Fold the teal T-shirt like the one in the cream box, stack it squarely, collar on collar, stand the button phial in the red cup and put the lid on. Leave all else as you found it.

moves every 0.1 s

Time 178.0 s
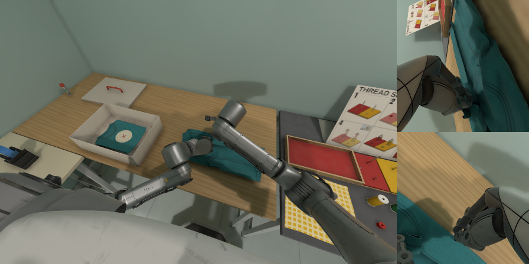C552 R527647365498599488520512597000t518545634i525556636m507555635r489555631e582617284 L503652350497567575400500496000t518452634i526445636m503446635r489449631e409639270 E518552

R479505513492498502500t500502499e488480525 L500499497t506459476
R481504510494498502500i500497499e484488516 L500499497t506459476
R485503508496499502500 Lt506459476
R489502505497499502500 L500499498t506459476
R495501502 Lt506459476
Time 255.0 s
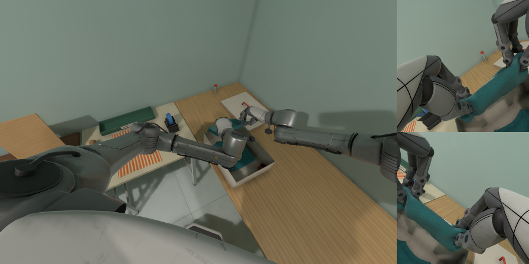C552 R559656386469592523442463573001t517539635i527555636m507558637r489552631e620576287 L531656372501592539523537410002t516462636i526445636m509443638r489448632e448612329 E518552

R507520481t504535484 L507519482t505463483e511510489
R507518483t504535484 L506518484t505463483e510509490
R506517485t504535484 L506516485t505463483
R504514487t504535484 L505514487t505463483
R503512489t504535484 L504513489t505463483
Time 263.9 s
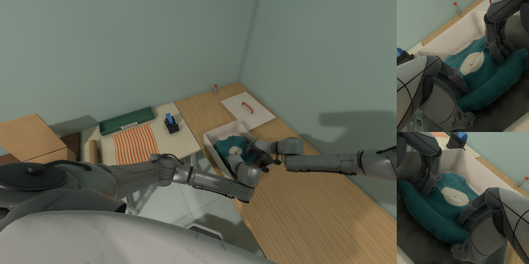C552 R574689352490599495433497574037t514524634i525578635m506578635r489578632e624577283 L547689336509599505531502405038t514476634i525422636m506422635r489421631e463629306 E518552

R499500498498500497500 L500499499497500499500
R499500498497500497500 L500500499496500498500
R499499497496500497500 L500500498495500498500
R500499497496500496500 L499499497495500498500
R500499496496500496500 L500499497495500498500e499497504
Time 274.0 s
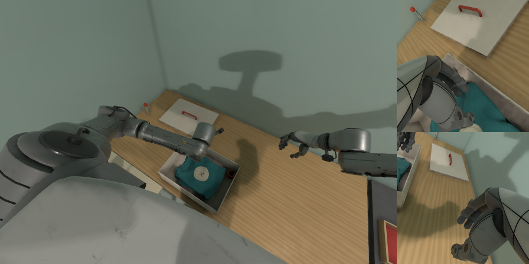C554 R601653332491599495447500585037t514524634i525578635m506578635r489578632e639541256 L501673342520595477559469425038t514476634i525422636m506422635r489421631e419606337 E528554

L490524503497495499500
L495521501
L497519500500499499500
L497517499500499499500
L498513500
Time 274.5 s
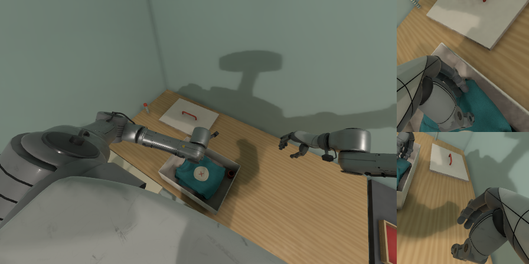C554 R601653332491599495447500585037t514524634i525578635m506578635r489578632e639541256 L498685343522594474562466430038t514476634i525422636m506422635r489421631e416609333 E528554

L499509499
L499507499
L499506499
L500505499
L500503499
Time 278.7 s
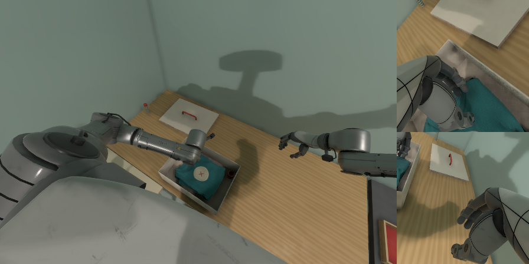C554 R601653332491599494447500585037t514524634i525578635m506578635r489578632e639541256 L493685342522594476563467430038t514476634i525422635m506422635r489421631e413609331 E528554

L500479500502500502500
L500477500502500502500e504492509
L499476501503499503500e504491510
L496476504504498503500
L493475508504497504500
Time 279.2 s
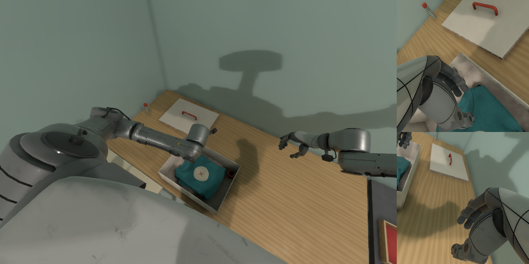C554 R601653332491599494447500585037t514524634i525578635m506578635r489578632e639541256 L492674343518597481566474429038t514476634i525422635m506422635r489421631e413605335 E528554

L488475513504497504500
L483475518505497505500
L479477523505497505500
L476480527505496505500e489479509
L475487528505496504500
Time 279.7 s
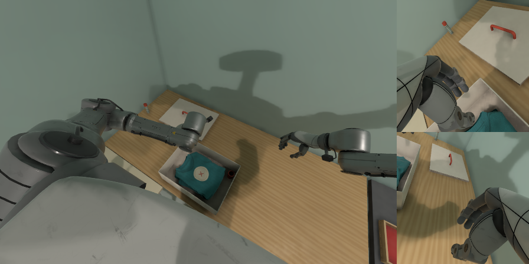C554 R601653332491599494447500585037t514524634i525578635m506578635r489578632e639541256 L483661354511599491572485432038t514476634i525422635m506422635r489421631e409596338 E528554

L476493528505497504500
L475497529504497504500
L473499532504497503500
L471500534504497503500e489484502
L470500536504497503500e490483502
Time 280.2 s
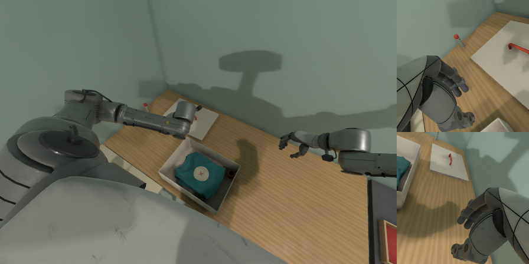C554 R601653332491599495447500585037t514524634i525578635m506578635r489578632e639541256 L469660371505600498576495436038t514476634i525422635m506422635r489421631e401588339 E528554

L469499537504497503500e491485501
L468499538504497503500e493488501
L468500538504497503500e495491501
L468500538504497503500e497491502
L469499537504497503500
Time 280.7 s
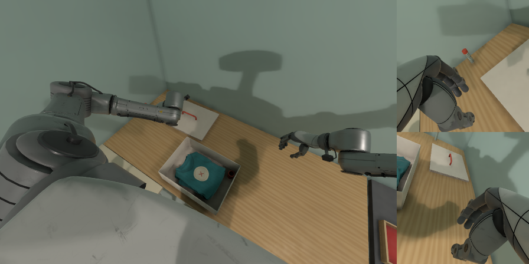C554 R601653332491599494447500585037t514524634i525578635m506578635r489578632e639541256 L452661393499600504580503440038t514476634i525422635m506422635r489421631e397581339 E528554

L470500536504497503500
L471500533504497503500
L472500531504497503500
L474500529504497503500e505499504
L476501526504497503500e507500505
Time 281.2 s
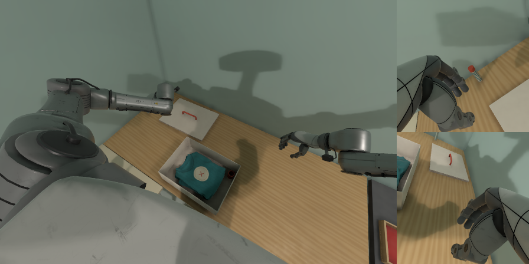C554 R601653332491599494447500585037t514524634i525578635m506578635r489578632e640541256 L436661411493599509583511445038t514476634i525422635m506422635r489421631e397579340 E528554

L479501523503498502500
L480502520502498502500
L482502518
L483503517502499501500
L485504515502499501500
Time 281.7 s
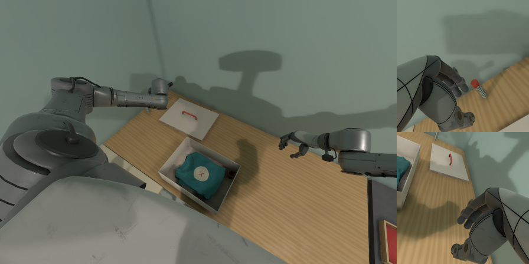C554 R601653332491599494447500585037t514524634i525578635m506578635r489578632e640541256 L426663422490599511584514448038t514476634i525422635m506422635r489421631e399580341 E528554

L486504514501499502500
L487504513501499501500
L488505512501499501500
L489505510501499501500
L490504509e510504505
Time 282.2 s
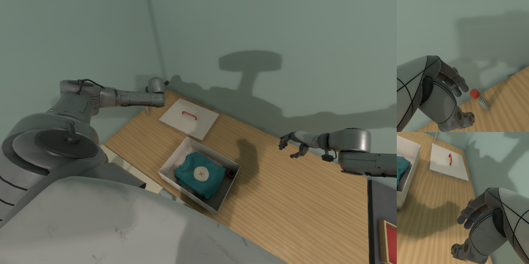C554 R601653332491599494447500585037t514524634i525578635m506578635r489578632e640541256 L418666431488599512585517450038t514476634i525422635m506422635r489421631e403583342 E528554

L491503508502499501500e510503504
L492502507
L492503505
L493503505
L495502504500499501500
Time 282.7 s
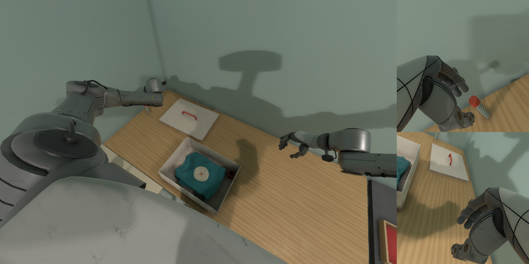C554 R601653332491599494447500585037t514524634i525578635m506578635r489578632e640541256 L413668435487598513585518451038t514476634i525422635m506422635r489421631e405584343 E528554

L496501503
hold
hold
L500498498501500500500
hold
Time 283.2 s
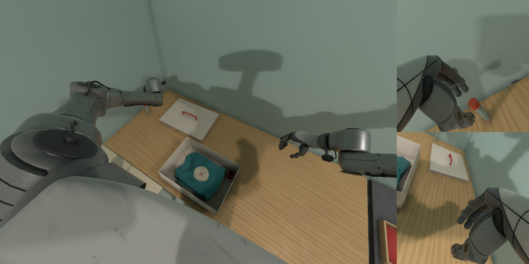C554 R601653332491599494447500585037t514524634i525578635m506578635r489578632e640541256 L412669436486598513586518452038t514476634i525422635m506422635r489421631e407585343 E528554

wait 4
L501497498
hold
hold
hold
L499499499
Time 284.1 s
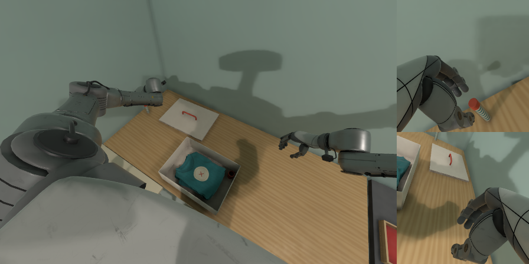C554 R601653332491599494447500585037t514524634i525578635m506578635r489578632e640541256 L412669436486598514586519452038t514476634i525422635m506422635r489421631e406585343 E528554

L497500500501500500500
L496501501502500499500
L495501501502501499500
L494502501502501499500
L493503501503501499500
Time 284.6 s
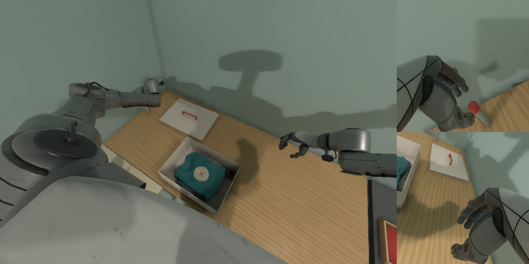C554 R601653332491599494447500585037t514524634i525578635m506578635r489578632e640541256 L409671438488598517586519452038t514476634i525422635m506422635r489421631e406586342 E528554

L494505501503501498500
L494505501504500498500
L495505500504500498500
L496506500503501499500
L497507500502501499500
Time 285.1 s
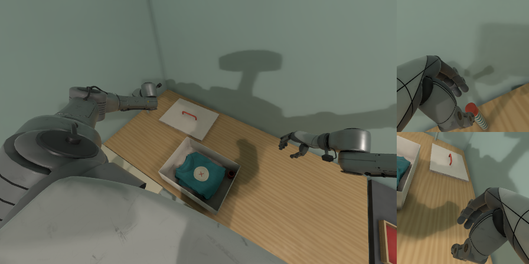C554 R601653332491599494447500585037t514524634i525578635m506578635r489578632e640541256 L406675439491597522585519452038t514476634i525422635m506422635r489421631e405588341 E528554

L499508499
L500509499
L500509499
L499507499
L500507498
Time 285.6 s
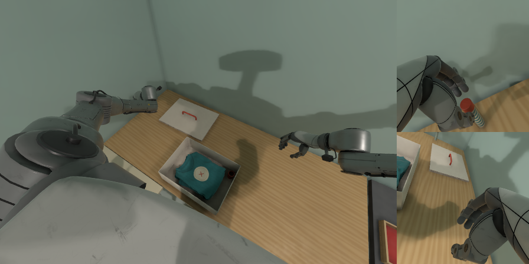C554 R601653332491599494447500585037t514524634i525578635m506578635r489578632e640541256 L406679439492597522585518452038t514476634i525422635m506422635r489421631e408592340 E528554

L500506498
L501505498
L501503498
L501502498
L500500499
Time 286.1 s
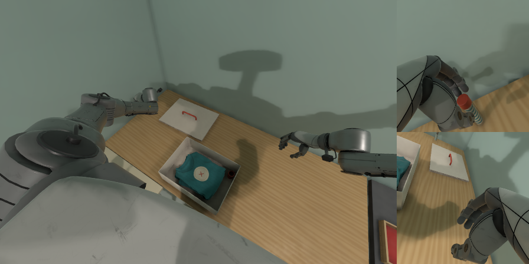C554 R601653332491599494447500585037t514524634i525578635m506578635r489578632e640541256 L406683439492597522585519452038t514476634i525422635m506422635r489421631e410595340 E528554

hold
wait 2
Lt500497500i500504500m500503500r500504500
Lt501496500i500505500m500505500r500505500
Lt501496500i500505500m500505500r500505500
Lt501496500i500505500m500505500r500505500
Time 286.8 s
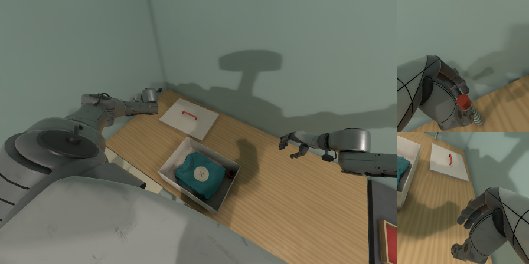C554 R601653332491599494447500585037t514524634i525578635m506578635r489578632e640541256 L406683440492597523585519452030t515473634i525427635m506426635r489426631e411595340 E528554

Li500505500m500505500r500505500
Lt501497500i500505500m500505500r500505500
Lt501496500i500505500m500505500r500505500
Li500505500m500505500r500505500
Lt500501500i500506500m500505500r500505500
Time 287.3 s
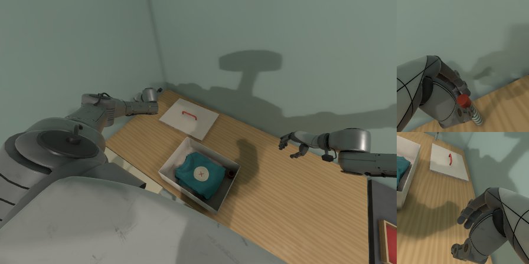C554 R601653332491599494447500585037t514524634i525578635m506578635r489578632e640541256 L406683440492597523585519452020t515469634i525434636m506433636r489434631e411595340 E528554

Lt500499500i500501500m500501500r500506500
Lt501493499i499502499m500501499
Lt501487497i499503498
Lt501488497m500502498
Lt501489497i499507498m500505498r500501500
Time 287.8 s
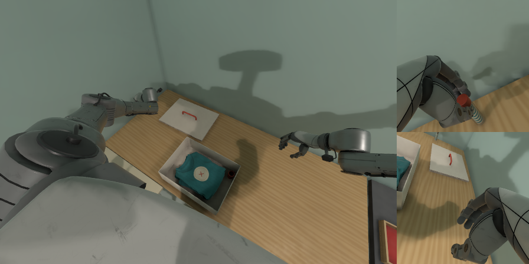C554 R601653332491599494447500585037t514524634i525578635m506578635r489578632e640541256 L406683440492597523585519452018t516467634i525434635m507433636r489440631e411595340 E528554

Lt500494499i499506499m500505499
Lt500494499
Lm500504499
L500498498t501492498i500504499m500503499
L500497498
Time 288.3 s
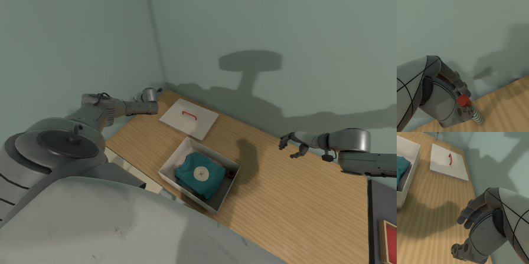C554 R601653332491599494447500585037t514524634i525578635m506578635r489578632e640541256 L406683440492597523585519452018t515469635i525436636m507434636r489440631e411595340 E528554

L500496498
L500494499
L501493498
L501493498
L501493498e501495504
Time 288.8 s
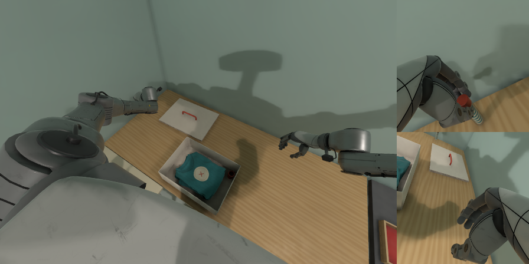C554 R601653332491599494447500585037t514524634i525578635m506578635r489578632e640541256 L406681439492597523585519452018t515468634i525436636m507434636r489440631e409593340 E528554

L500491498
L501490499
L501490498
L502488497
L501486497500501500500
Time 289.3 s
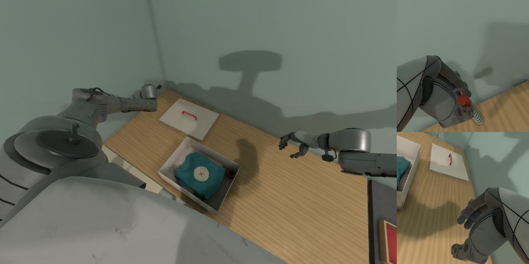C554 R601653332491599494447500585037t514524634i525578635m506578635r489578632e640541256 L406677439492597523585519451018t515468634i525436636m507434636r489440631e406589340 E528554

L503484495500503500500
L507481491500505500500
L511478488500505500500
L514476485500505500500t501490497i499505498
L517477482500505500500t501489497m500504498
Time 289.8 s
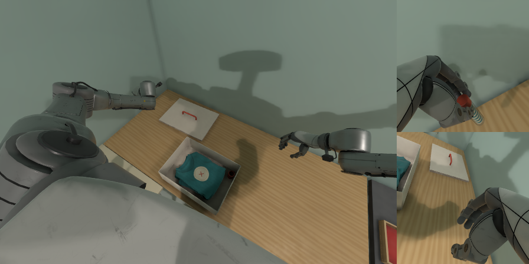C554 R601653332491599494447500585037t514524634i525578635m506578635r489578632e640541256 L411666435493597524581519445017t515468634i525436636m507434636r489440631e397582338 E528554

L520478480500506500500t501489497e487482498
L522481480499507500500t501489497
L522484480499507499500t501489497
L523488478499508499500t501489497i499506498
L526489476500509500500
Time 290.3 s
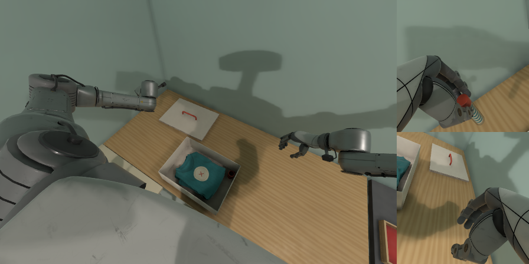C554 R601653332491599494447500585037t514524634i525578635m506578635r489578632e640541256 L422658425496597524574519436017t516468634i525435635m507434636r489440631e389574336 E528554

L528489474500509500500
L530490473499510500500e496495498
L533491471499510500500e498495500
L535491469500510500500e500498501
L537491468500510500500e501500501
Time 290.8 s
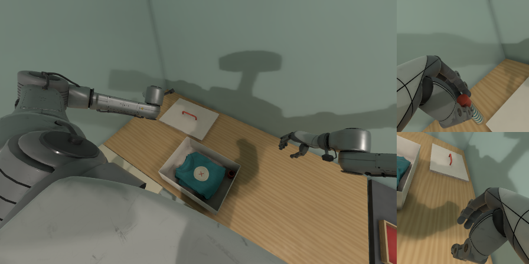C554 R601653332491599494447500585037t514524634i525578635m506578635r489578632e640541256 L438652411500597525561520424017t516468634i525436635m507434635r489440631e386571334 E528554

L538492466499511499500
L540493466499511499500
L540494465500510500500
L540495465500510500500e511511506
L540496465499511500500
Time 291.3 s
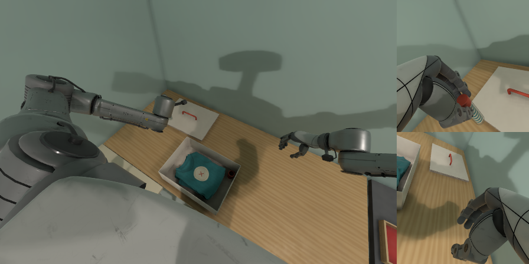C554 R601653332491599494447500585037t514524634i525578635m506578635r489578632e640541256 L459649393505597524546520413017t516468634i525436635m507434635r489440631e389574335 E528554

L539497466499511500500
L537498466500511500500
L537499466500511500500e516516506
L537499467499512499500e518514507
L537500466499513499500t501491498i499504499e519515506
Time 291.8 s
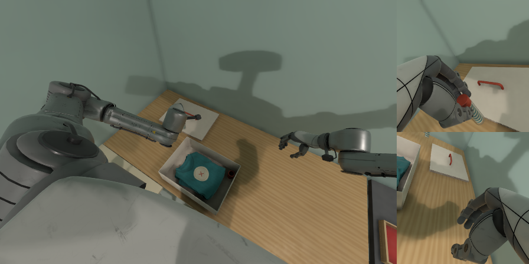C554 R601653332491599494447500585037t514524634i525578635m506578635r489578632e639541256 L480648375510597522527519406017t516468634i525436635m507434635r489440631e396582338 E528554

L537500466500513500500t501492498e520518505
L537499466500513500500e523519505
L537499465500513500500e525519505
L536500466500512500500t501492498m499503499e526519505
L536500467499512499500e527517505
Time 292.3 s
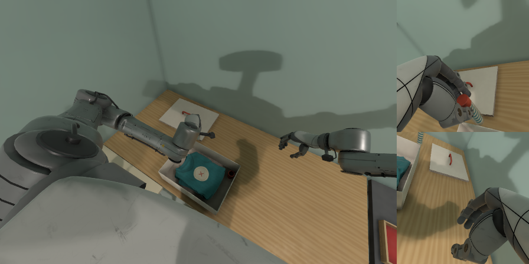C554 R601653332491599494447500585037t514524634i525578635m506578635r489578632e639541256 L498649359514597520506519402018t515468634i525435636m507434635r489440631e408593340 E528554

L534500468499512499500e527515504
L532499469500512500500e527514504
L531499471500512500500e527512503
L529500472499511500500e525510503
L526500475499511499500e523507502
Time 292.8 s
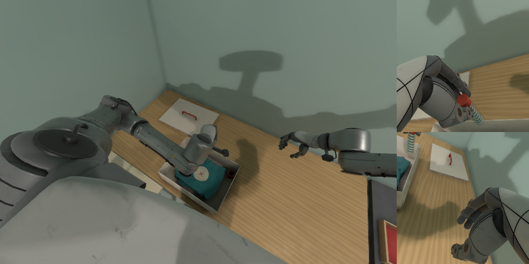C554 R601653332491599494447500585037t514524634i525578635m506578635r489578632e639541256 L515649343518597516485519403018t516468634i525435636m506434636r489440631e422600342 E528554

L524500477500511499500t501492499e520506503
L522500480500510500500e518505502
L519499482500510500500e516503502
L517499484500508499500e514501503
L515501485499506499500
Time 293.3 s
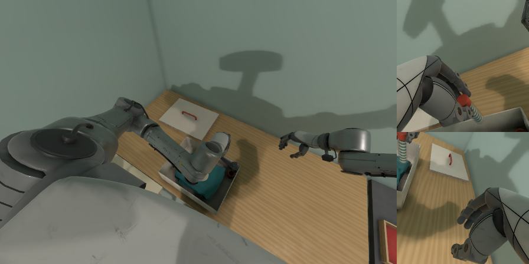C554 R601653332491599494447500585037t514524634i525578635m506578635r489578632e639541256 L529649331521597513466519408018t515468635i525435636m506434636r489440631e432603343 E528554

L514501487499505500500t500492498
L513502488500504500500
L511502489500504500500
L510503490500504500500t500492498
L509503491500504499500t500492498
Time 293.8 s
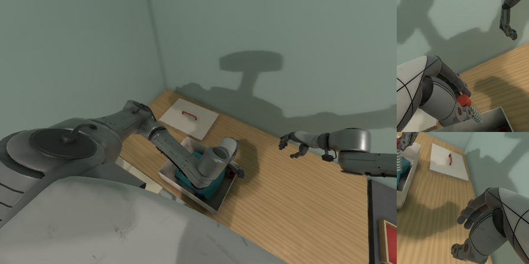C554 R601653332491599495447500585037t514524634i525578635m506578635r489578632e639541256 L536651326522597510459519411018t515468635i525435636m506434636r489440631e438606342 E528554

L508503492500503499500t500492498e509500501
L506503493500503500500t500492498
L505502494500503500500t500492498
L505502494t500492498
L504502494500502500500t500492498
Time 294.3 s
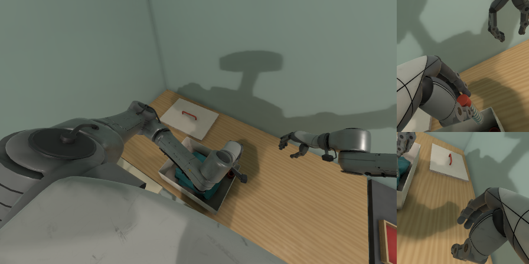C554 R601653332491599494447500585037t514524634i525578635m506578635r489578632e639541256 L540652322523597509454519413018t515468635i525435636m506434636r489440631e442607342 E528554

L503502495500502500500t500492498
L503502496500502500500t500492498
Lt500492498
L500500499t500492498
Lt500492498
Lt500492498
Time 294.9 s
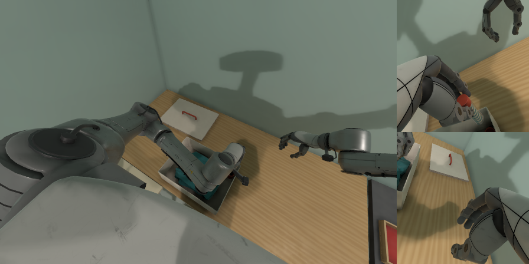C554 R601653332491599495447500585037t514524634i525578635m506578635r489578632e639541256 L542653321523597509452519414018t515468635i525435636m506434636r489440631e443607341 E528554

Lt499492498
Lt499492498
Lt499492498m501503499
L498500499t499492498
L497500499t499492498
Lt499492498
Lt499492498
Lt499492498
Lt499492498i500504499
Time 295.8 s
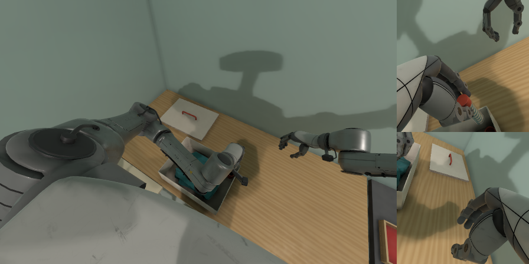C554 R601653332491599495447500585037t514524634i525578635m506578635r489578632e639541256 L541654321523597509452519414018t515468635i525435636m507434636r489440631e443608341 E528554

L499501500t499492498
L500503499t499492498
L500504499499501501500t499492498
L500505499t499492498
L499507499499500501500t499492498
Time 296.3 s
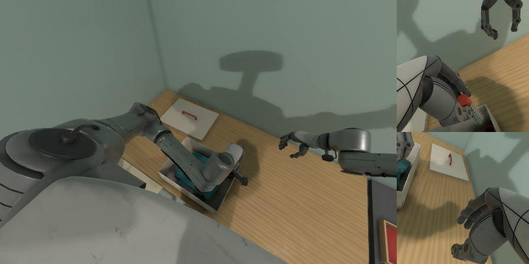C554 R601653332491599495447500585037t514524634i525578635m506578635r489578632e639541256 L541656321522597508451518414018t515468635i525435636m507434636r489440631e443608341 E528554

L499508499499500501500t499492498e502500500
L500509499499500501500t499492498e503499501
L500509499498500501500t499492498
L500510499498500502500t500492498
L500510499t500492498
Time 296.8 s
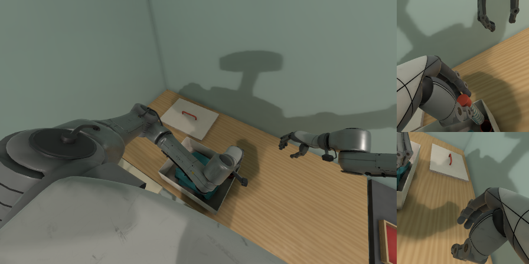C554 R601653332491599495447500585037t514524634i525578635m506578635r489578632e639541256 L541661320519598505451514414018t515468635i525435636m507434636r489440631e443609340 E528554

L500510499t500492498
L499510499t500492498
L499509499t500492498
L499509499t500492498
L498508499t500492498e501500500
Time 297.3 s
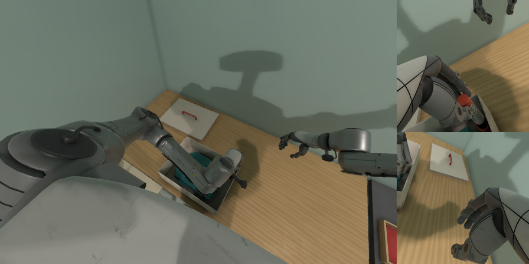C554 R601653332491599495447500585037t514524634i525578635m506578635r489578632e639541256 L542666320518598505451514414018t515468635i525435636m507434636r489440631e443611338 E528554

L498506499t500492498
L499504499t500492497
L499504499t500492497
Lt500492498
Lt500492498
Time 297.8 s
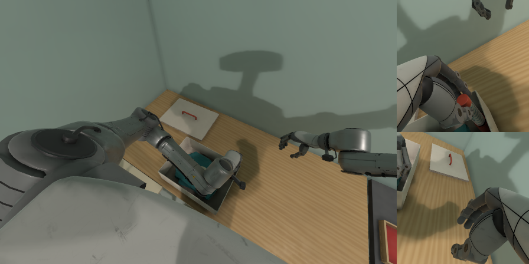C554 R601653332491599495447500585037t514524634i525578635m506578635r489578632e639541256 L541670320518598505451514414018t516468634i526435636m507434636r489440631e443611338 E528554

Lt500492498
Lt500492498
L499499499t500492498
L499500499501500499500t500492498
L498500499t500492498
L498500499501500499500t500492498
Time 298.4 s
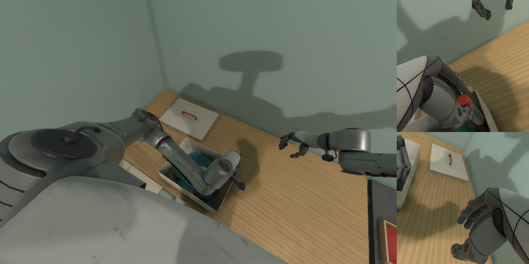C554 R601653332491599495447500585037t514524634i525578635m506578635r489578632e639541256 L541670320519598506451515414018t516468634i525435636m507434636r489440631e443612338 E528554

L499500499
L499501499
L499501500
L499501500
L499502500
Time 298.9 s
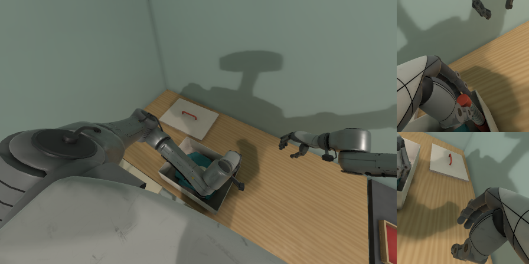C554 R601653332491599495447500585037t514524634i525578635m506578635r489578632e639541256 L541671320520598506451515414018t516468634i525435636m507434636r489440631e442612337 E528554

L499502499
L499502499
L499503499
L499503499
L499503499
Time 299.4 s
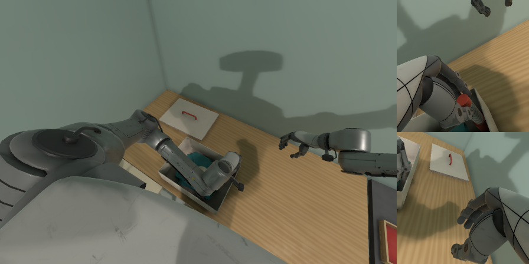C554 R601653332491599495447500585037t514524634i525578635m506578635r489578632e639541256 L541672320520598506451515414018t516468634i525435636m507434636r489440631e442613337 E528554

L499502499
hold
hold
L500501500
L500503500500499500500
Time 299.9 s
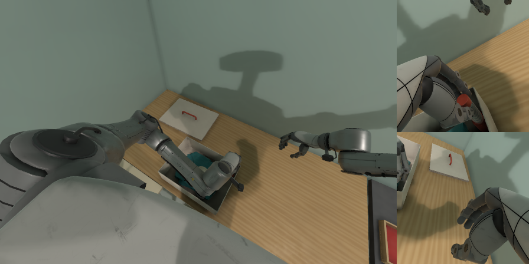C554 R601653332491599495447500585037t514524634i525578635m506578635r489578632e639541256 L541674320520598506451515414018t516468634i526435636m507434636r489440631e442613336 E528554

L499504499
L499504499
L499505499500499499500
L499506499e503501499
L499506500500499500500
